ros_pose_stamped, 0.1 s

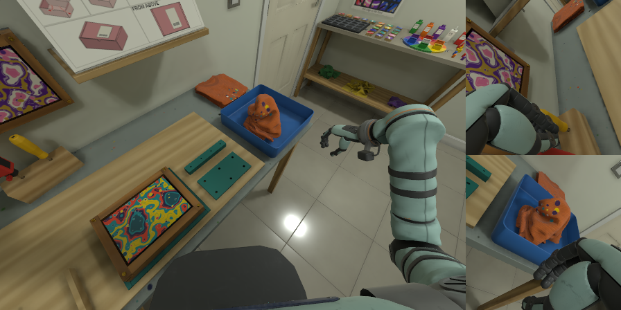R 422 -333 156, 0 0 -100, 94 34 0, 21, tips 13 23 105, 18 57 105, 4 56 105. L 392 595 262, 1 1 -100, -93 36 -1, 0, tips 12 -33 104, 18 -43 106, 3 -44 106. Base. Camera 126 -5 574, 58 -6 -82, -8 -100 1
right_pose: {position: {x: 0.4216, y: -0.3328, z: 0.1557}, orientation: {x: -0.576, y: -0.818, z: 0.000, w: 0.001}}
right_gripper: {position: 0.0212}
right_thumb: {thumb_x: 0.0126, thumb_y: 0.0226, thumb_z: 0.1046}
right_index: {index_x: 0.0181, index_y: 0.0567, index_z: 0.1049}
right_middle: {middle_x: 0.0035, middle_y: 0.0561, middle_z: 0.1054}
left_pose: {position: {x: 0.3919, y: 0.5948, z: 0.2618}, orientation: {x: -0.567, y: 0.824, z: 0.000, w: 0.007}}
left_gripper: {position: 0.0000}
left_thumb: {thumb_x: 0.0116, thumb_y: -0.0333, thumb_z: 0.1043}
left_index: {index_x: 0.0182, index_y: -0.0434, index_z: 0.1059}
left_middle: {middle_x: 0.0029, middle_y: -0.0441, middle_z: 0.1055}
base: {forward: 0.0000, left: 0.0000, turn_left: 0.000}

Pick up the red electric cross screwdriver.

right_pose: {position: {x: 0.4220, y: -0.3328, z: 0.1555}, orientation: {x: -0.576, y: -0.818, z: 0.000, w: 0.002}}
right_gripper: {position: 0.0214}
right_index: {index_x: 0.0180, index_y: 0.0573, index_z: 0.1052}
right_middle: {middle_x: 0.0035, middle_y: 0.0560, middle_z: 0.1053}
left_pose: {position: {x: 0.3935, y: 0.5959, z: 0.2604}, orientation: {x: -0.546, y: 0.838, z: -0.001, w: 0.015}}
left_gripper: {position: 0.0582}
left_thumb: {thumb_x: 0.0127, thumb_y: -0.0013, thumb_z: 0.1050}
left_index: {index_x: 0.0183, index_y: -0.0798, index_z: 0.1061}
left_middle: {middle_x: 0.0033, middle_y: -0.0760, middle_z: 0.1062}
